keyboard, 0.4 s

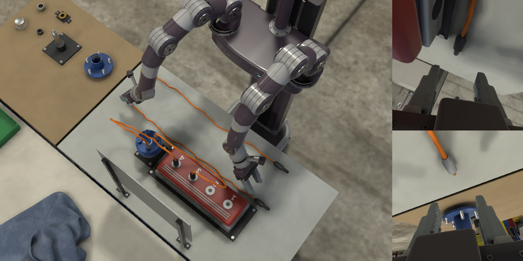R -331 1758 959, -46 80 39, -74 -11 -66, 52. L 214 1747 528, 42 75 -51, 55 24 80, 52. Base. Camera 1852, -1 91 41, 100 1 0

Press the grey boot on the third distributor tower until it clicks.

R> f10 s4 i11 q7 j3 L> d26 f24 s31 i1 e8 l10
